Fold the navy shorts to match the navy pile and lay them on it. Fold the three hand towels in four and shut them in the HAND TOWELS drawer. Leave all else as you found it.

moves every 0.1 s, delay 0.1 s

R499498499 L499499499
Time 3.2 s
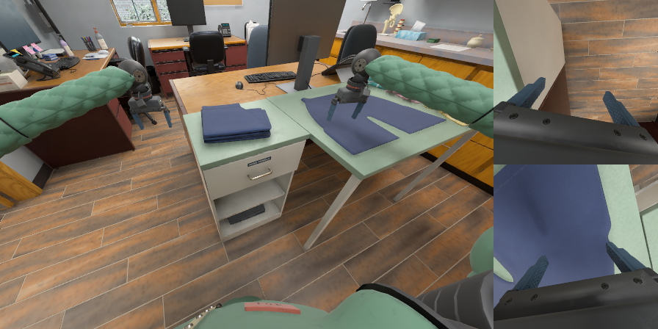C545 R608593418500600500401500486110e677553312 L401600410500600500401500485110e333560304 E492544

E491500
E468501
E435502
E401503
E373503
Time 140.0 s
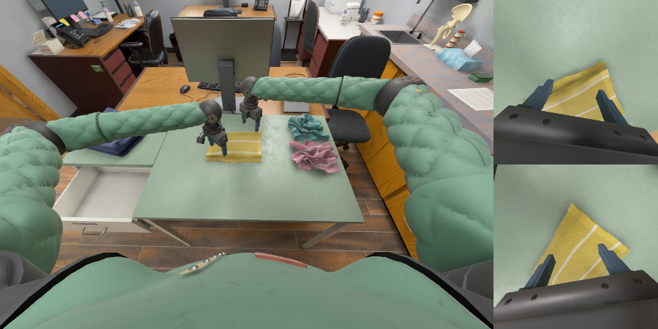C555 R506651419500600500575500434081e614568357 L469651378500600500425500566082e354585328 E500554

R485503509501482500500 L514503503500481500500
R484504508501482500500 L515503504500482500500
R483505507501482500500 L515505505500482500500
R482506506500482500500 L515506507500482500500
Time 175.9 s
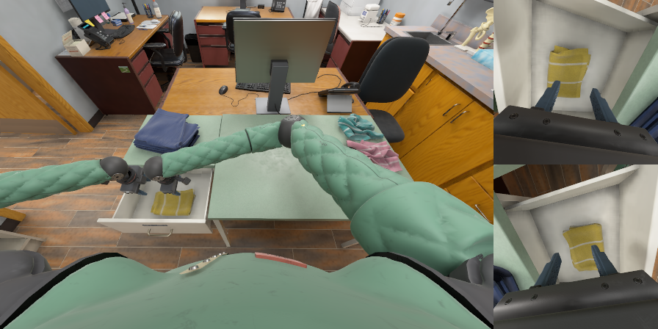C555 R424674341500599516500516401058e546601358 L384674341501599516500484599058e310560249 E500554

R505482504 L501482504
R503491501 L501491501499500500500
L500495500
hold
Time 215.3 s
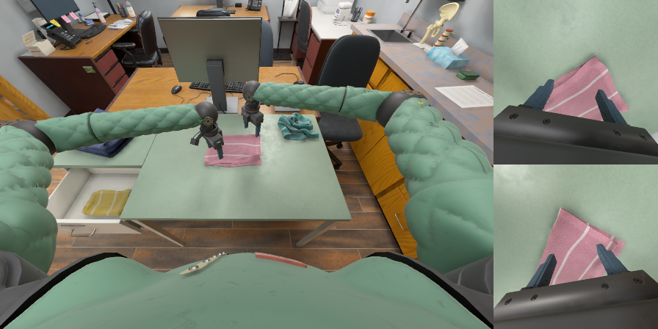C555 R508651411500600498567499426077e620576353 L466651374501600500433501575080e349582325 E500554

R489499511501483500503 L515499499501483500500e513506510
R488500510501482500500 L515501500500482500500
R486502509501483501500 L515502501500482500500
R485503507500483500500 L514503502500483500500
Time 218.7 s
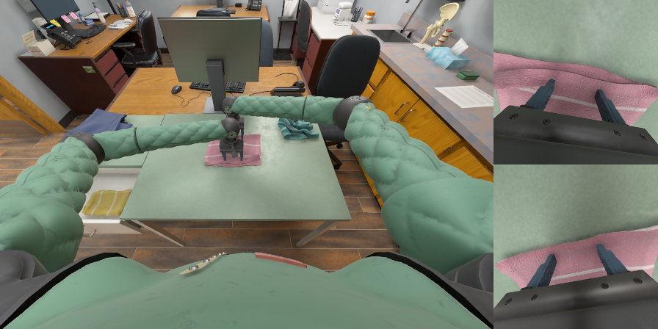C555 R484674421500600500600500499077e592586360 L484674381500600501400500500077e369601333 E500554

R501502499 L501502499
R501502499 L501502499
L501502499
R501501499500500500490 L501502499500500500490
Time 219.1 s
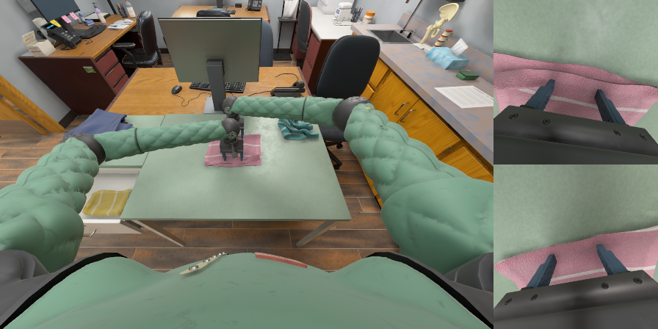C555 R484675421500600501600500499077e591586361 L484675381500600501400500500077e369602333 E500554

R501501499500500500490 L501502499500500500490
R501502499500500500490 L501501499500500500490
hold
R501501499500500500490 L500502499500500501490
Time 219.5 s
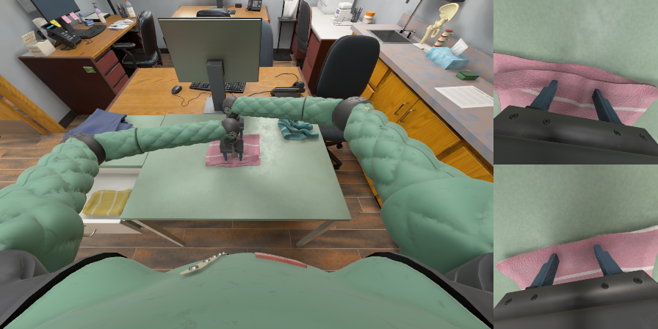C555 R484675421500600501600500499067e591586361 L484675382500600501400500500067e369602334 E500554

R501501499500500500490 L500502499500500501490
hold
R501502499 L501501498500500500503
R501502499500500500492 L501502498500500500492
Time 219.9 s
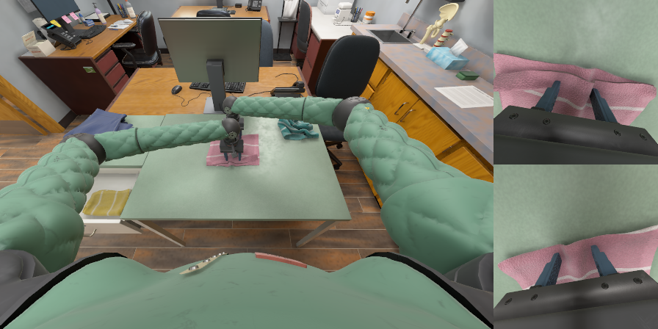C555 R484675421500600501600500500057e591586361 L484675382500600501400500500057e369602334 E500554

hold
hold
R502501499
R502501499500500500490 L501501498499500500490
R501502499500500500490 L501501498499500500490
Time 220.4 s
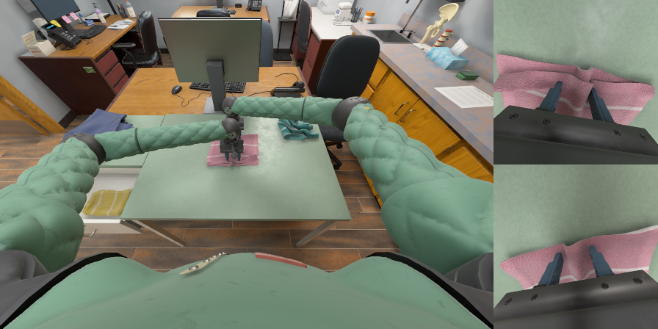C555 R484675421500600501600500500049e591586361 L484675382500600501400500500050e369602334 E500554

R501502499500500500492 L500502499500500500492
hold
R502501499
L501502498
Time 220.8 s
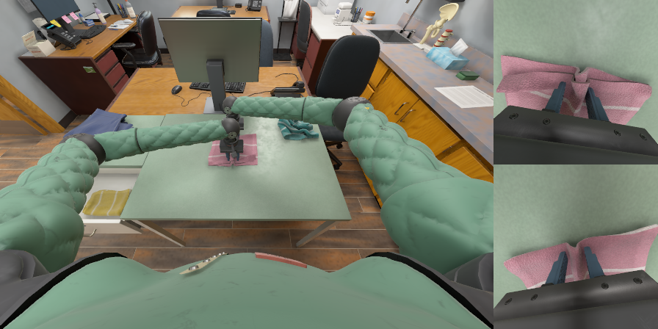C555 R484675421500600501600500500033e591586361 L484675382500600501400500500033e369602334 E500554

R502502499500500500490 L501502498500500501490
R501502499500500500490 L501502498500500501490
R501501499500500500490 L501502498500500500490
R501502499500500500490 L501502498500500500490
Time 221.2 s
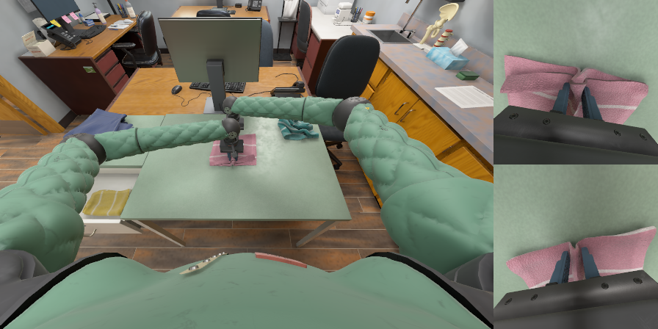C555 R484675421500600501600500500023e591587361 L484675382500600501400500500024e369602334 E500554

L501502498500500500493
R502501499 L501502498
R501499499 L501499499
hold
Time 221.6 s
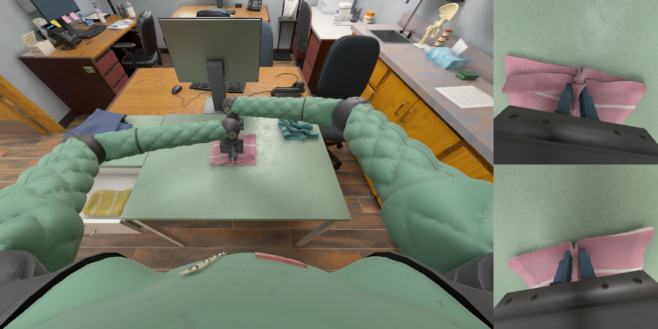C555 R484675421500600501600500500015e591587361 L484675382500600501400500500017e369602334 E500554

R501499499500500500503
hold
hold
R501492499500500500492 L501491498500500500492
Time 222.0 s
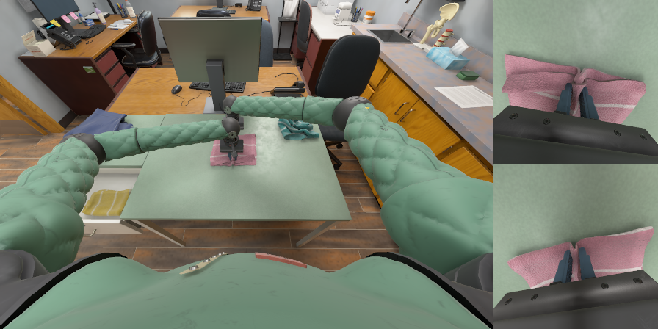C555 R484674421500600500600500500016e591586360 L484674382500600501400500500016e369602333 E500554

R502482499500500500491 L501482498500500500492
R502471499500500500491 L501471498500500500495
R502464498500501500495 L500464498500501500495
R501456499500503500494 L499456497500503500500e498481507
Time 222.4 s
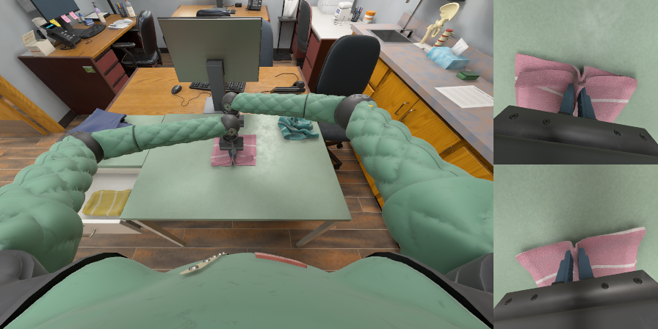C555 R484669421500600500600500500011e593584360 L484668381500600501400500500009e368599333 E500554

R500452498500505500495 L497453496499505501500e496478507
R499451496500507500495 L492451495499507501500e492476505
R499452494500509500500e500480504 L486453495500509500500e488477500
R498460493500511500500e497484504 L481460494500510500500
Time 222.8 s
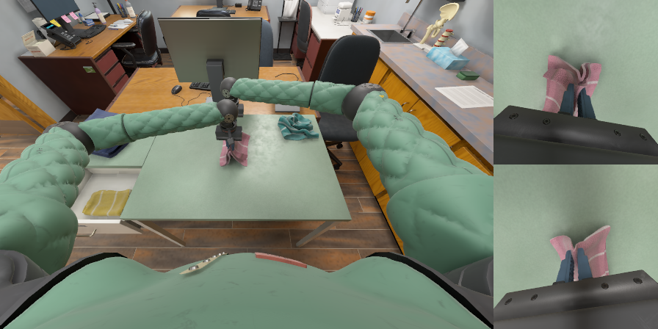C555 R484650420500600500600500494009e596575362 L482650380500600500400500507009e365590335 E500554

R496468492500512501500e496490503 L478469493500512501500
R494481489500514501500e494499502 L476482492500514501500
R492487487501517501500e495502501 L474487492500517501500
R490491482501519501500e494504501 L469491490500518502500
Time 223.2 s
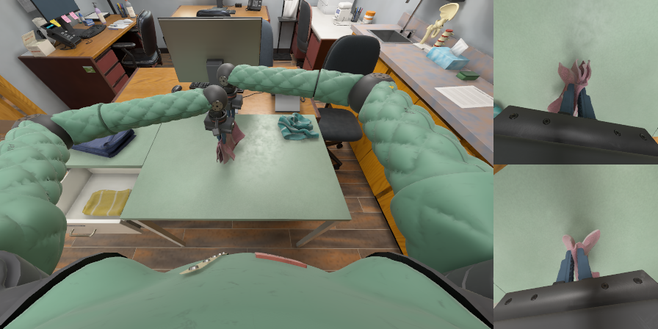C555 R482637417499600500597501477008e597569363 L473637378500600501403500523009e356582332 E500554

R487492479500518501500e492505501 L466492488500518502500
R485493476500519502500e491507501 L461493487501519502500
R483495474501518502500e491507501 L460494487501519502500
R481495472501519501500 L457495487500519502500
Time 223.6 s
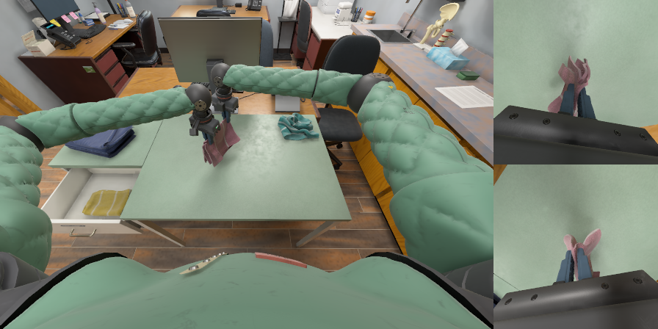C555 R477634409498600502588503453008e596570363 L459634374498600502412498547009e345576322 E500554

R480495472501519501500 L457495488500518502500
R479497472500519502500 L458497489501518502500
R479498474501518502500 L460498490501518502500
R478498475501518501500 L460499491501518502500
